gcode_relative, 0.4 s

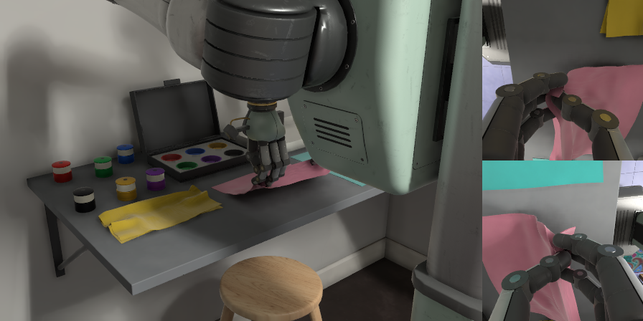R 403 -226 73, 0 0 -100, -100 2 0, 0, tips 0 1 141, 23 -1 142, 0 16 148, -23 0 143. L 403 -52 73, 0 -1 -100, 100 -1 0, 0, tips 0 -4 141, 23 -4 142, 0 -20 147, -23 -10 144. Base. Camera -349 582 479, 74 -57 -35, -61 -79 -1

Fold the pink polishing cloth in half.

T1 G91 G1 X-1.8 Y1.3 Z31.1
T2 G91 G1 X-1.8 Y-0.6 Z31.0
